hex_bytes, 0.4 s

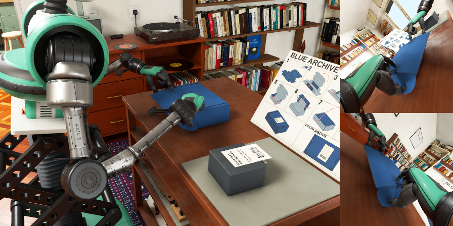R 67 503 960, 21 84 50, 13 -53 84, 43, tips 14 7 124, 15 87 126, 6 44 72, -10 40 64, -22 39 58. L -34 503 1193, 52 83 -19, -70 54 46, 45, tips 15 -5 124, 15 -88 125, 7 -44 74, -10 -40 66, -21 -39 59. Base. Camera 1298, -1 46 89, 100 2 0

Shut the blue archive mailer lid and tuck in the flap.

85082B8576AC784B168EE80980F7FF8008008008007FF81280080080080080080084C7D684E93D7814FB881800800800800800800800800800800800800800800800800800800
